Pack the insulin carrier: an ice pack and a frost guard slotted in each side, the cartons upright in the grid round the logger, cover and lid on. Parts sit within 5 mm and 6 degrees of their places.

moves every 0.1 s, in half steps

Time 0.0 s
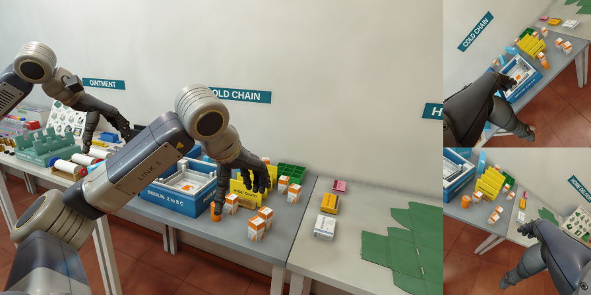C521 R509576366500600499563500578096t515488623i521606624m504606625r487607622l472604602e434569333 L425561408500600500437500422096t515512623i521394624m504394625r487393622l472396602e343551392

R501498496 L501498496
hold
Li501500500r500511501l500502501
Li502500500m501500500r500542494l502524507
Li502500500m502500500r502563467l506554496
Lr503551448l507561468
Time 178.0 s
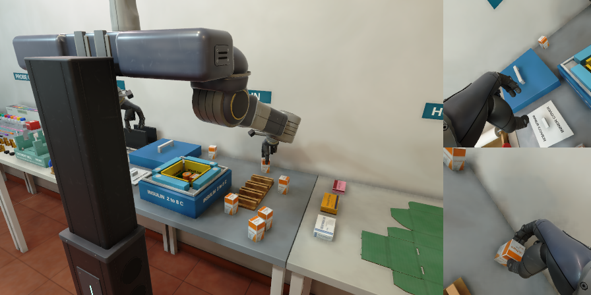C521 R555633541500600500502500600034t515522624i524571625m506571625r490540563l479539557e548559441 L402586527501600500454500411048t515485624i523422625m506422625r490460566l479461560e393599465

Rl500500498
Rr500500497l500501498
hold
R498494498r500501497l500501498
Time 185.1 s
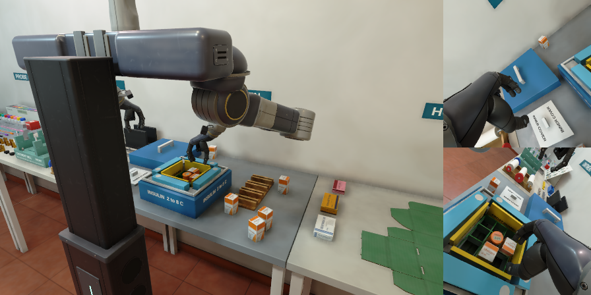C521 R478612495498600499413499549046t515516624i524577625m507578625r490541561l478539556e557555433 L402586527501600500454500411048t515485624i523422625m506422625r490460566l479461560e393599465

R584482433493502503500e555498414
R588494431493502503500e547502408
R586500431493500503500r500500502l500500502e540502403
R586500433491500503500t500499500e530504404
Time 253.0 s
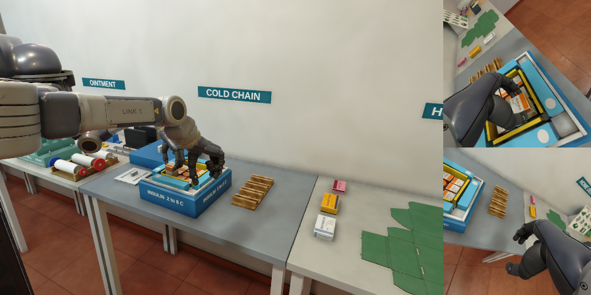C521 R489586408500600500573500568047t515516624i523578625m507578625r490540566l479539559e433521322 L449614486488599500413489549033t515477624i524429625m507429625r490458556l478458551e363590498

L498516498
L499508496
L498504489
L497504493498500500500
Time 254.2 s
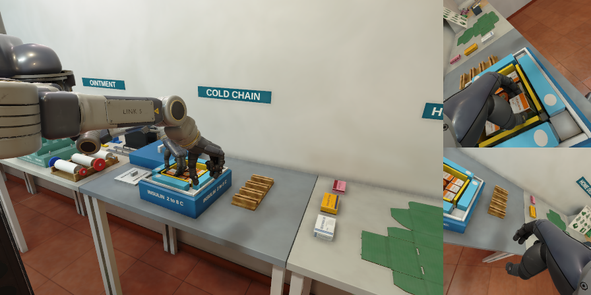C521 R489586408500600500573500568047t515516624i523578625m507578625r490540566l479539559e433521322 L449622487486598488413494550033t515477624i524429625m507429625r490458556l478458551e362591498

L498498500
hold
hold
L498500500t500494499i500503500m500503500
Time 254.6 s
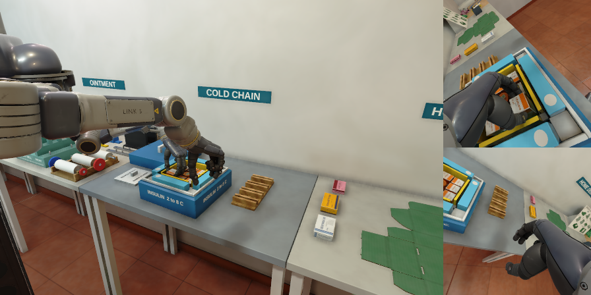C521 R489586408500600500573500568047t515516624i523578625m507578625r490540566l479539559e433521322 L449622488486598488413494550033t515477624i524429625m507429625r490458556l478458551e362591498

L498502500t500499500i500500501m500501500
L496502499t500502500i500498500m500499500
L496500499t500502500i500497500m500497500
L496484501t500503500i500496499m500495500
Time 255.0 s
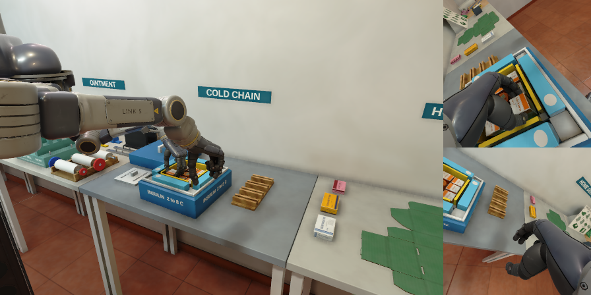C521 R489586408500600500573500568047t515516624i523578625m507578625r490540566l479539559e433521322 L449622487487598488413494550037t515480625i524427626m507428625r490458556l478458551e362591498

L489466504t500499500i500501500m500499500
L464458523502498498500t500501500i500499500m500498500r500501502l500501502
L436462542505498497500t500499500i500501500m500501500r500501504l500501503
L416478555505496495500l501502506
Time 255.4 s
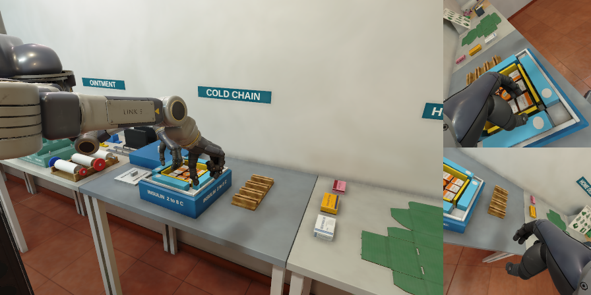C521 R489586408500600500573500568047t515516624i523578625m507578625r490540566l479539559e433521322 L443615492488599490413494549040t515481625i524426626m507426625r490459558l478459552e358593499

L405492560505496493500t500499500r500501508l501502507
L403498561505498493500t500494499i500503499m500502499
L405500562505498495500t500497500i500503500m500503500
L405502562507496495500t500495499m500502500
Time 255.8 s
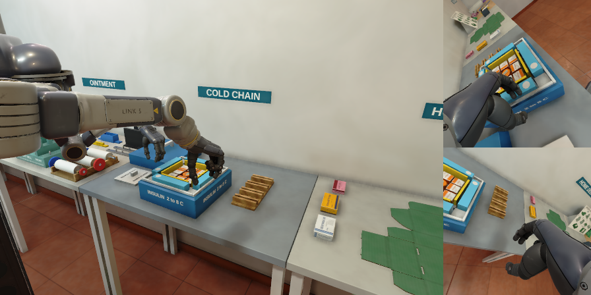C521 R489586408500600500573500568047t515516624i523578625m507578625r490540566l479539559e433521322 L423614506494600493411498546034t515477624i524429625m507428625r490460566l479461559e344599495

L405504564507496495500t500499500i500502500m500502500
L405508562505498495500t500498500i500501500
L407516560505498495500t500493499i499503499m500504499r500499498l500500498
L418534554505498497500t500499500i500501500m500501500r500499500l501500500
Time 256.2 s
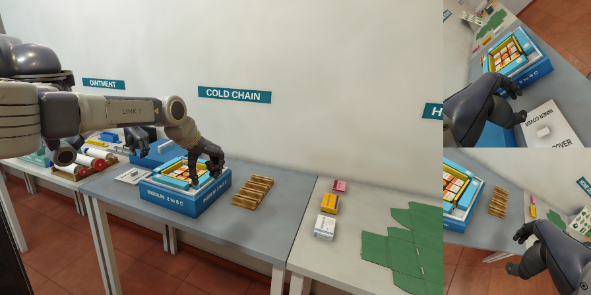C521 R489586408500600500573500568047t515516624i523578625m507578625r490540566l479539559e433521322 L403616520499600498410500543028t515474624i524430625m507430625r490460565l479461559e335602488

L434550542504498499500t500494499i500504500m500503500r500500499l500500499
L462552524t500501500i500499500m500500501r500500501l500500501
L487542508502500500500t500494499i500502500m500503500r500500499l500500499
L496524499t500504501i500499500m500500501r500500501l500500501
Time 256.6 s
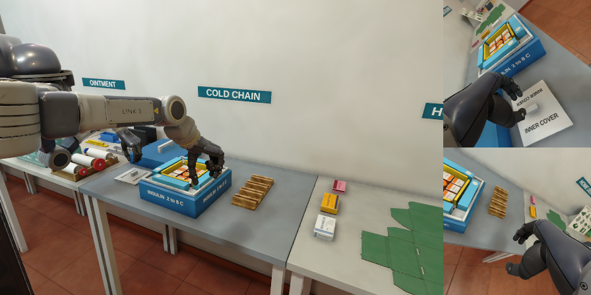C521 R489586408500600500573500568047t515516624i523578625m507578625r490540566l479539559e433521322 L394626526500600500410500543023t515470623i524432625m507432625r490460565l479461559e332603482

hold
L498500500m500499500
hold
hold
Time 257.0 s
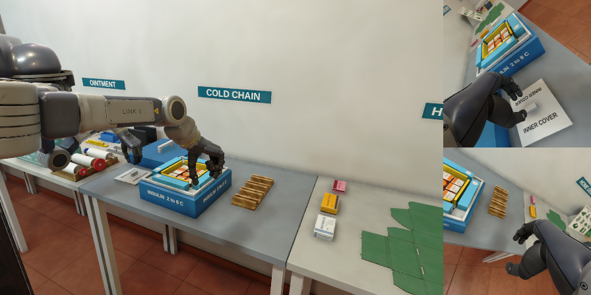C521 R489586408500600500573500568047t515516624i523578625m507578625r490540566l479539559e433521322 L394627526500600500410500543027t515474624i524432625m507432625r490460566l478461560e332603482

L498514500
L500532500
L498548500
L498556500t500495500i500503500m500504500
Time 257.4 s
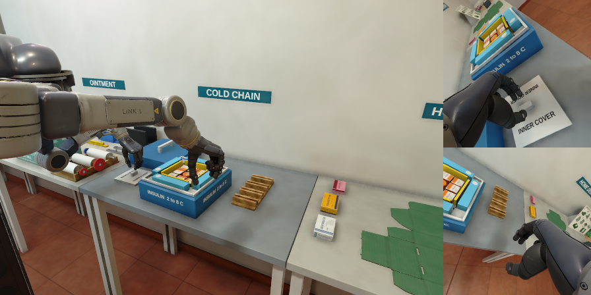C521 R489586408500600500573500568047t515516624i523578625m507578625r490540566l479539559e433521322 L394635526500600500410500543027t515474624i524432625m507432625r490460566l478461560e332604480

L498550500i500504500m500505500
L498536500
L498518500t500499500i500499500m500501500
Lt500493499i500502500m500503499r500500499l501500499
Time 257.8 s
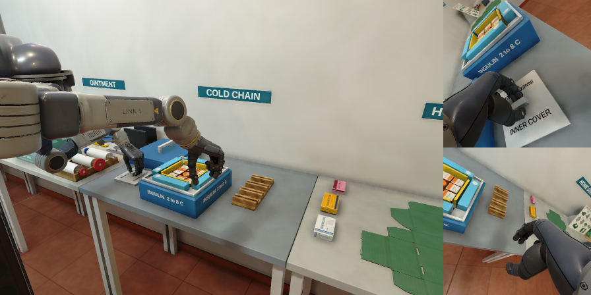C521 R489586408500600500573500568047t515516624i523578625m507578625r490540566l479539559e433521322 L394642526500600500410500543019t515469624i524435625m507437625r490460566l478461560e331604478

Lt500499500i500500501m500501500r500500501l501500500
Lt500494498i500503499m500503499r500500499l500500499
Lt501489496i499506498m499506498r500500497l500500497
Lt501485495i499509498m499508497
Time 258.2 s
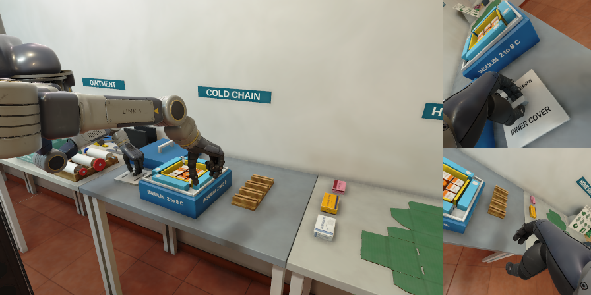C521 R489586408500600500573500568047t515516624i523578625m507578625r490540566l479539559e433521322 L394642526500600500410500543010t516464623i523438624m506439625r490460564l479461557e331604478

Lm499508497r500500497
Lr500500497l501499498
Lt501487496i499506498l501499498
Lr500500497l501499498
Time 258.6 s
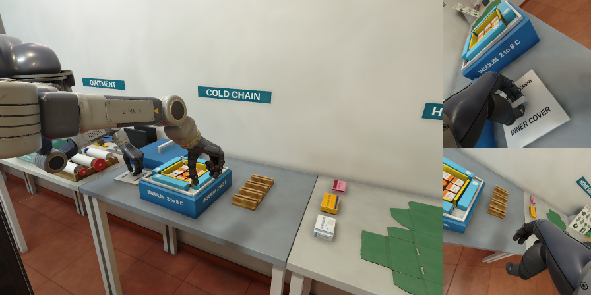C521 R489586408500600500573500568047t515516624i523578625m507578625r490540566l479539559e433521322 L394642526500600500410500543009t516464623i523439625m506440624r490460561l479460555e331604478

L498496500i499506498r500499497l500500498
L498484500
L498464500t501486495m500507497r500499498l500500498
L502440498500498498500
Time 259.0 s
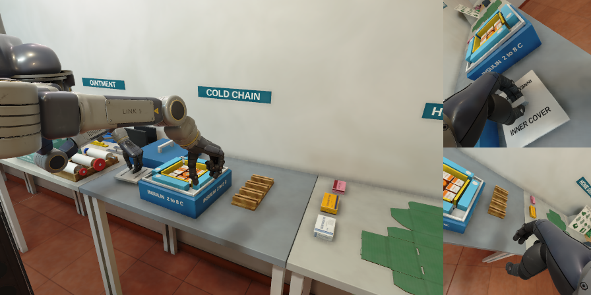C521 R489586408500600500573500568047t515516624i523578625m507578625r490540566l479539559e433521322 L394636525500600500409500542009t516464623i523439625m506440624r490459558l479460552e332604478

L507420495500494500500
L516408490500488500500r499499499l500499499
L527406486500482500500e505494531
L540420480500474500500
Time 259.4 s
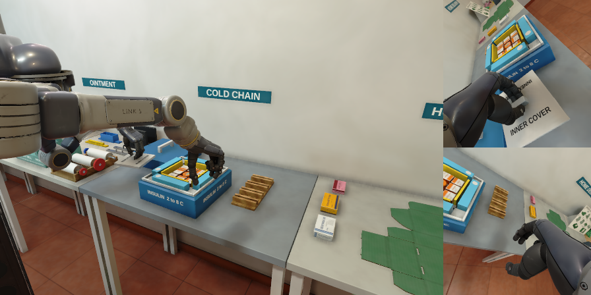C521 R489586408500600500573500568047t515516624i523578625m507578625r490540566l479539559e433521322 L399617523500600501405500532009t516464623i523439625m506440624r490458557l478459551e333603483

L551440476500466500500r500499499l500499499
L555464471498464500500
L555482472500464498500
L555494472500464498500
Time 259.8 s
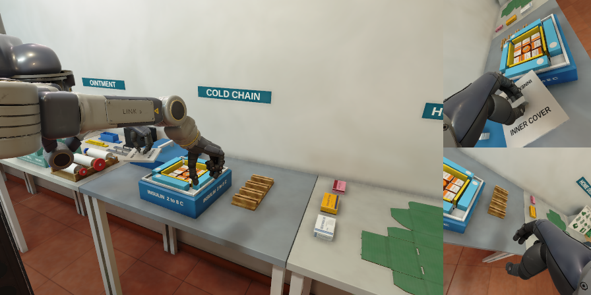C521 R489586408500600500573500568047t515516624i523578625m507578625r490540566l479539559e433521322 L412610517500600501400500506009t516464623i523439625m506440624r490457556l478458551e335603485

L555498472500464498500
L555498472500464500500t500487496
L553498472500464500500
L553500472500464498500
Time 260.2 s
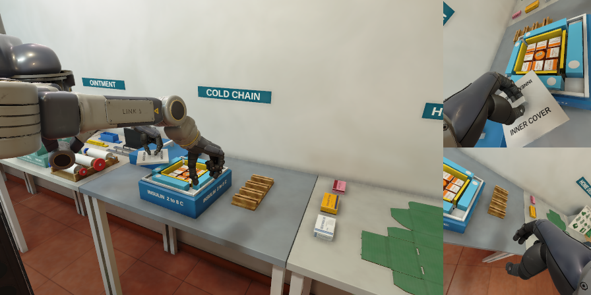C521 R489586408500600500573500568047t515516624i523578625m507578625r490540566l479539559e433521322 L424610511499600500402500479009t515464624i523439625m506440625r490457556l478458551e339602485

L555500472500464498500
L555498472500464498500
L555498472500464498500
L553498472500464498500
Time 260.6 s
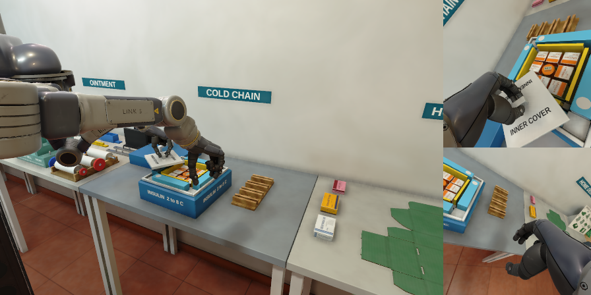C521 R489586408500600500573500568047t515516624i523578625m507578625r490540566l479539559e433521322 L437610505500600501412500453009t515464624i523439625m506440625r490457556l478458551e346601488

L553498472500462500500
L553498472498462500500
L555498472498464498500
L555498472500464498500
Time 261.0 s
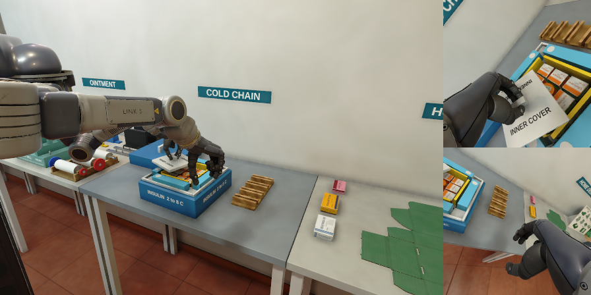C521 R489586408500600500573500568047t515516624i523578625m507578625r490540566l479539559e433521322 L450610499500600500428500431009t515464624i523439625m506440625r490457556l478458551e359596490

L553498472500464500500
L551498474500468500500
L544500477500470498500
L531504483500476498500
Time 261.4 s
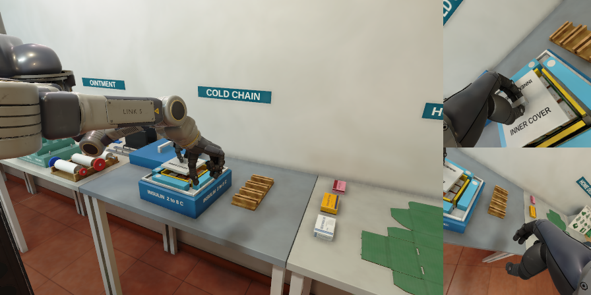C521 R489586408500600500573500568047t515516624i523578625m507578625r490540566l479539559e433521322 L461611493500600500447500415009t515464624i523439625m506440625r490457556l478458551e374589487

L520506489500486498500
L507504495500494498500
hold
hold
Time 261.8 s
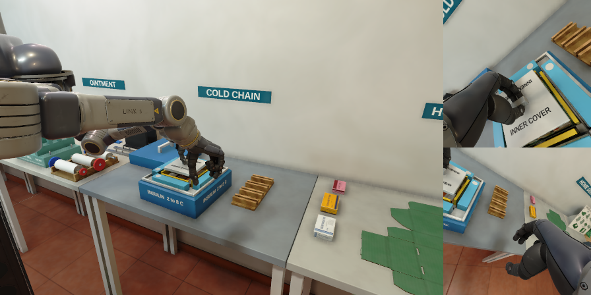C521 R489586408500600500573500568047t515516624i523578625m507578625r490540566l479539559e433521322 L463612492500600501451501413009t515464624i523439625m506440625r490457556l478458551e377587485

hold
L498502502498502500500
L498506502496504499500
L496508501494506497500e490504511
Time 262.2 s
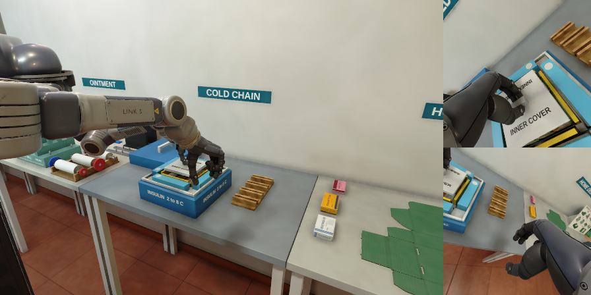C521 R489586408500600500573500568047t515516624i523578625m507578625r490540566l479539559e433521322 L463613492501600499449499414009t515464624i523439625m506440625r490457556l478458551e376587486

L494510499494506497500
L494520499496504497500
L496526499
L496522499
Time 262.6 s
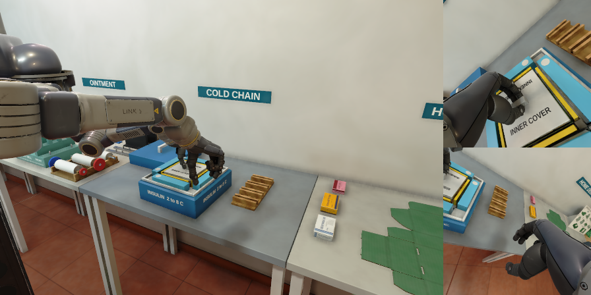C521 R489586408500600500573500568047t515516624i523578625m507578625r490540566l479539559e433521322 L463618492502600496447498415009t515464624i523439625m506440625r490457556l478458551e373589487

L498512500
L498506500
hold
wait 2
L496500499t500493498i500504499m500503499
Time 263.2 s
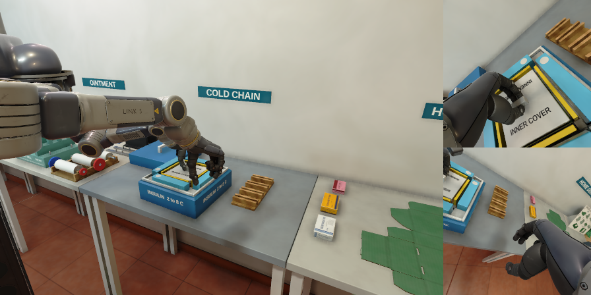C521 R489586408500600500573500568047t515516624i523578625m507578625r490540566l479539559e433521322 L463619492502600496447498415009t515464624i523439625m506440625r490457556l478458551e373590486

L498502500t501500500i500501500m500501500
Lt500501500i500498500m500499500
L496496501t500502500i500497500m500497500
L495484503500502500500t500503500i500496500m500496500
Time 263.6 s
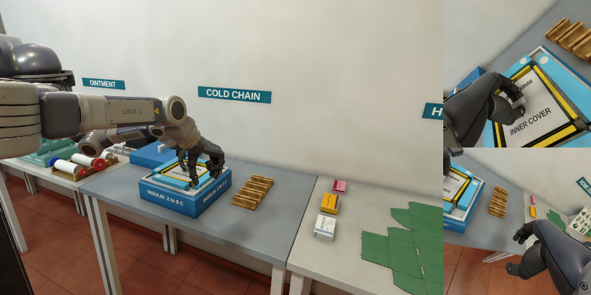C521 R489586408500600500573500568047t515516624i523578625m507578625r490540566l479539559e433521322 L463619492502600496447498415013t515466624i523437625m506438625r490457556l478458551e373590486

L492468509500504500500t500499500i500501500m500500499
L485456528502512500500t500502500i500499500m500499500
L476454547502522502500t500503500m500498500r500501502l500501501
L468468562503530505500t500505500i500498500r500500504l500502504
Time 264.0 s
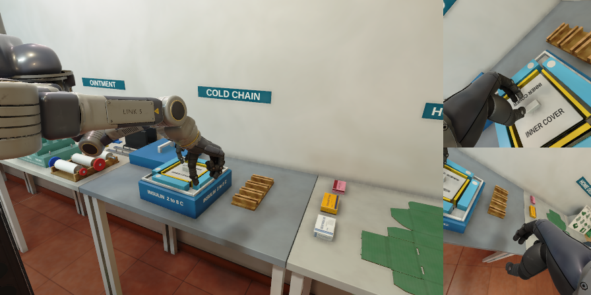C521 R489586408500600500573500568047t515516624i523578625m507578625r490540566l479539559e433521322 L460611498501600497439498421017t515468624i524436625m506436625r490458556l478458551e371590490

L464486569503534505500t500504500i500498500m500497500r500501503l501503504
L464496571503534505500t500503500r500502506l501501505
L464498571506536503500t500502500i500498500r500501504
L464498571506536503500r500500504l500500503
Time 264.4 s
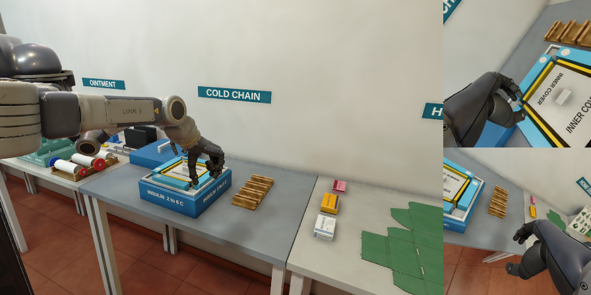C521 R489586408500600500573500568047t515516624i523578625m507578625r490540566l479539559e433521322 L453609514497600501420498439024t515473624i524434625m506433625r490459563l478460556e363592496

L464500571506534503500t500501500m500499500r500500502l501501502
L464500573506534503500r500500502l500500502
L462500573506536503500t500501500i500499500
L462498571506536501500r500500502l500500501e471494532
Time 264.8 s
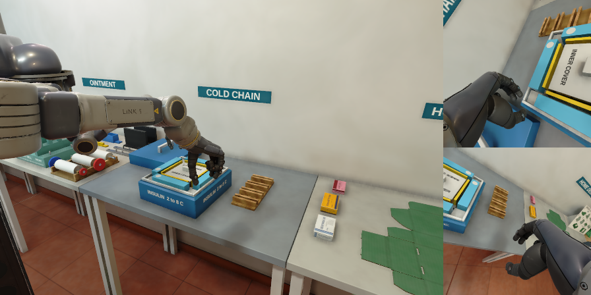C521 R489586408500600500573500568047t515516624i523578625m507578625r490540566l479539559e433521322 L445609530496600506407498462026t515473624i524433625m506433625r490459565l478461559e356592501

L464498571506536501500t500502500m500499500r500501501
L464498571506536501500
L462500571506536501500i500499500
L462500571506534499500
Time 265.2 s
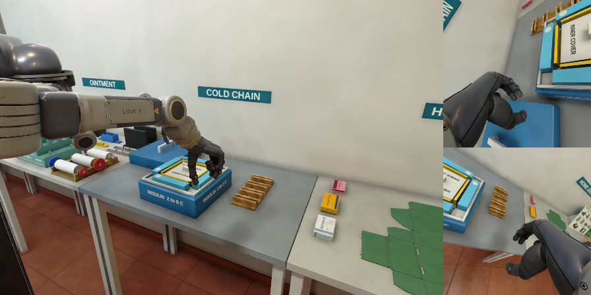C521 R489586408500600500573500568047t515516624i523578625m507578625r490540566l479539559e433521322 L438609546498599511401499489028t515475624i524432625m506432625r490460566l478461559e351590508

L462498571506534499500m500499500
L462498571506536499500
L464500571506536499500t500501500i500499500
L464500571504536499500
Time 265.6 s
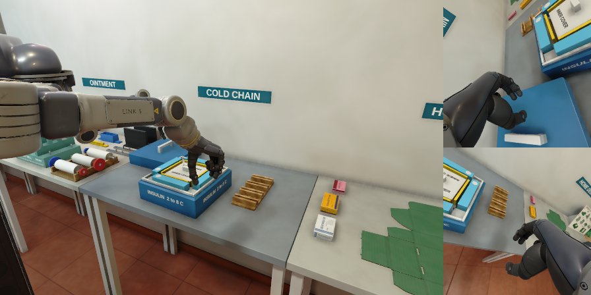C521 R489586408500600500573500568047t515516624i523578625m507578625r490540566l479539559e433521322 L431609562502599516401500515029t515475624i524431625m506431625r490460566l478461559e349585516

L462498571504536499500m500499500
L465498567507534497500t500501500
L468500558507530497500
L475506543504522499500
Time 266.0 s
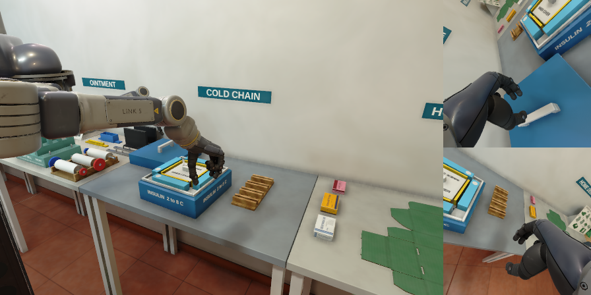C521 R489586408500600500573500568047t515516624i523578625m507578625r490540566l479539559e433521322 L424609577508598518408500539031t515476624i524430625m506430625r490460566l478461559e349576524

L483508530502514498500
L492506513
L496500501502502500500
hold
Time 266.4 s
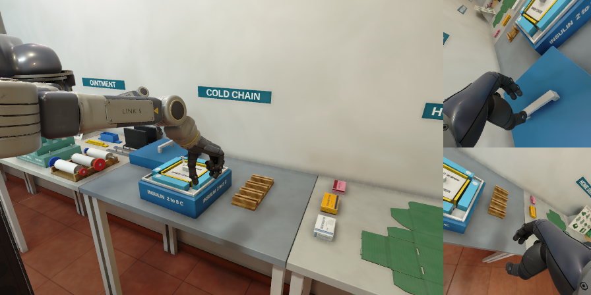C521 R489586408500600500573500568047t515516624i523578625m507578625r490540566l479539559e433521322 L422611581510598518411500545031t515476624i524430625m506430625r490460566l478461559e350572527

hold
L498500500
hold
L498508500
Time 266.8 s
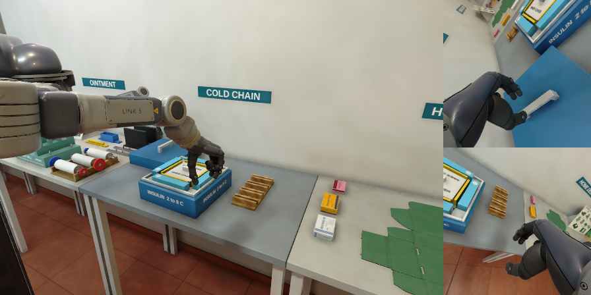C521 R489586408500600500573500568047t515516624i523578625m507578625r490540566l479539559e433521322 L422611581509598519411500545031t515476624i524430625m506430625r490460566l478461559e350572527

L498524498
L500542498
L500554498
L498554498t500496500i500504500m500504500
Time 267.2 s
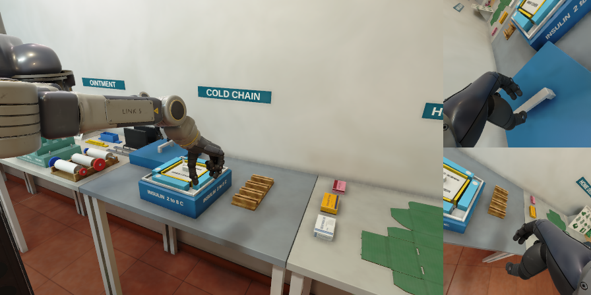C521 R489586408500600500573500568047t515516624i523578625m507578625r490540566l479539559e433521322 L422619581509598519411500545031t515476624i524430625m506430625r490460566l478461559e350574525

L498544498500500500500
L498528500m500504500
Lt501494499i500502499r500500499
Lt500499500i500501500r500499500
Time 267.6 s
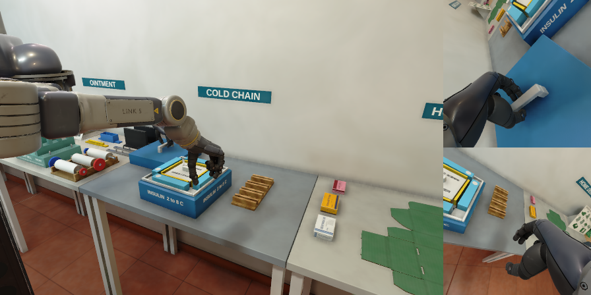C521 R489586408500600500573500568047t515516624i523578625m507578625r490540566l479539559e433521322 L422626581509598518411500545022t515472624i524434625m506434625r490460566l478461559e351574524

Lt501495499i500502499m500502499r500500499
Lt501488497i499506499m500506498r500500497l501499498
Lt502478493i499511497m500511496r500500497
L498500498t502477491i499511497m500510496r500500497l501499497
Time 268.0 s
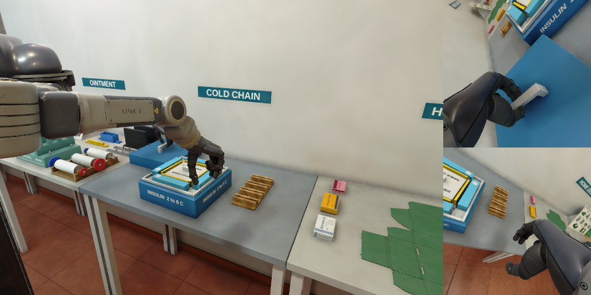C521 R489586408500600500573500568047t515516624i523578625m507578625r490540566l479539559e433521322 L422626581509598519411500545014t516466623i523438624m506438624r490460563l479460558e351574524

Lt502478491i498512496m499511496r500500497
Lm499511496l500500498
Li498512496r500500497l500500498
Ll500500498
Lt503478491r500499497l500499498
hold
Lr500499498l500499498
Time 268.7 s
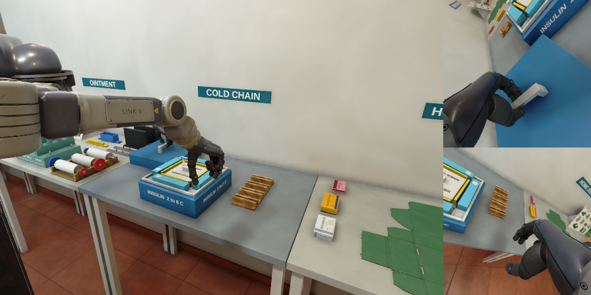C521 R489586408500600500573500568047t515516624i523578625m507578625r490540566l479539559e433521322 L422626581509598519411500545012t515466623i523438624m506438624r490459558l478459553e351575524

hold
L498500498
Lr499499499l500499499
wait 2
L496482499
L496462499
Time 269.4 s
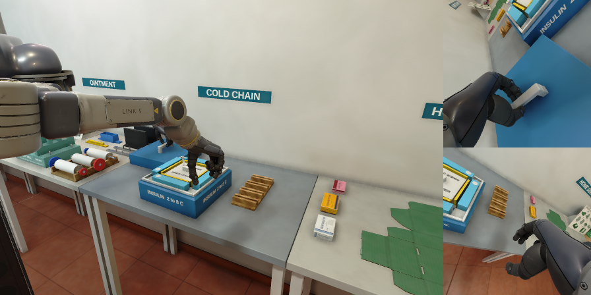C521 R489586408500600500573500568047t515516624i523578625m507578625r490540566l479539559e433521322 L422626580509598518411500545013t516466623i523438624m506438624r490458556l478458551e351575524

L500432500
L500410498
L501396494500498500500e495476517
L506396487500494500500e497476516
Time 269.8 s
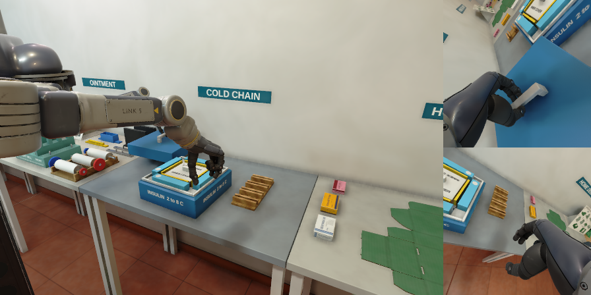C521 R489586408500600500573500568047t515516624i523578625m507578625r490540566l479539559e433521322 L422608580509598519411500545013t516466623i523438624m506438624r490458556l478458551e350572527

L523410471500484500500e504492503
L540430454500472500500
L550454443500466500500
L554474440500464500500
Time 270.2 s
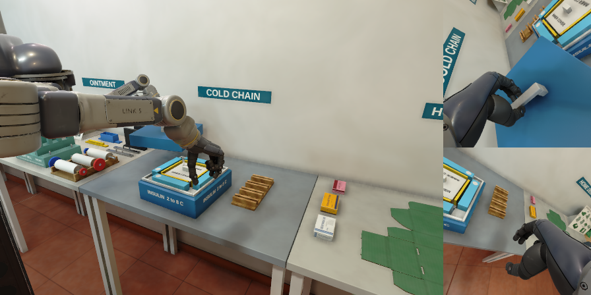C521 R489586408500600500573500568047t515516624i523578625m507578625r490540566l479539559e433521322 L430593572505598520404500528013t516466623i523438624m506438624r490458556l478458551e351573525

L555488438500464500500
L552494440500464498500
L548496439500464498500
L547496437500464498500t501478491r500499499
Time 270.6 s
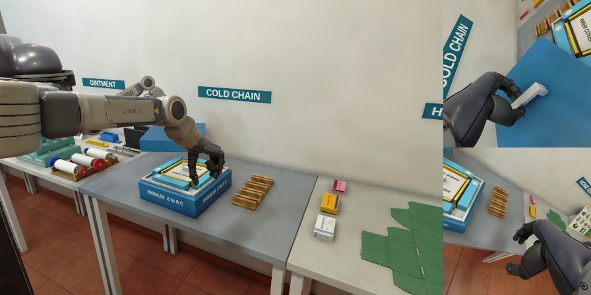C521 R489586408500600500573500568047t515516624i523578625m507578625r490540566l479539559e433521322 L442592558500598521400500501013t516466623i523438624m506439624r490458556l478458551e356578519

L545496434498464500500
L541496432498464500500
L536496429500464500500
L532496428500464500500
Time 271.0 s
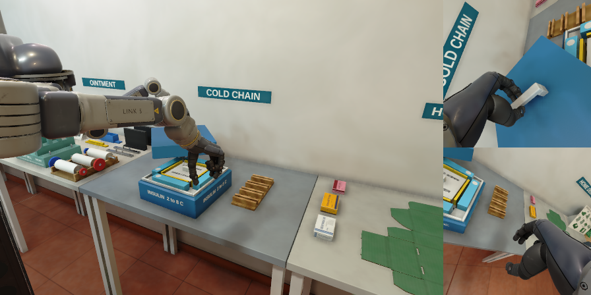C521 R489586408500600500573500568047t515516624i523578625m507578625r490540566l479539559e433521322 L451592543494598520403499474013t516466623i523438624m506438624r490457556l478458551e364580513

L528496426500462498500
L525496423500462498500
L521496420500464500500e541490474
L519496420500464500500
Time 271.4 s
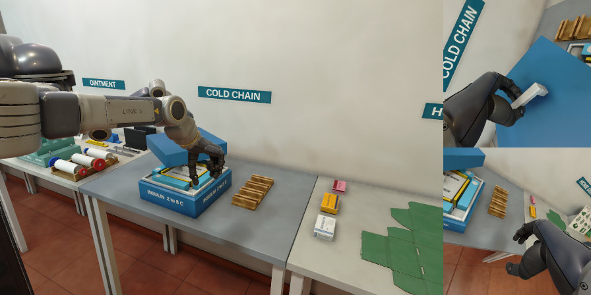C521 R489586408500600500573500568047t515516624i523578625m507578625r490540566l479539559e433521322 L458592526489598518414500448013t516466623i523438624m506438624r490457556l478458551e372579506

L515496419500464500500
L512496415500464500500
L510496414500464500500
L512496417500464500500
